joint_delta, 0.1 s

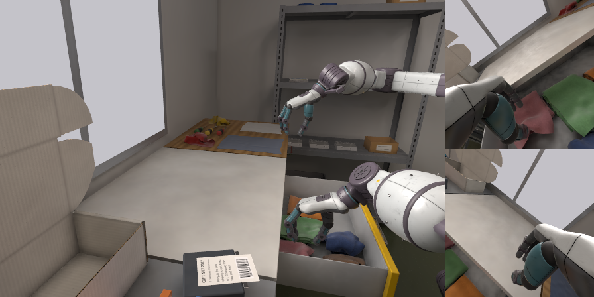R joints 120 64 -85 118 60 -63 50, 743 -237 992, 10 2 -99, 97 20 10, 32, tips 21 32 153, 30 84 155, 6 84 155. L joints 96 51 -89 122 22 -71 81, 687 131 759, 13 0 -99, -99 3 -13, 42, tips 21 -27 153, 30 -89 154, 6 -89 154. Torso joints 375. Base. Camera 769 898 1273, 22 -92 -31, -97 -23 1

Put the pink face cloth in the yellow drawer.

R501500501500501499500501t500500500i500500500m500500500 L494496493489480510508501t500500500i500501500m500500500 T499 B500500500
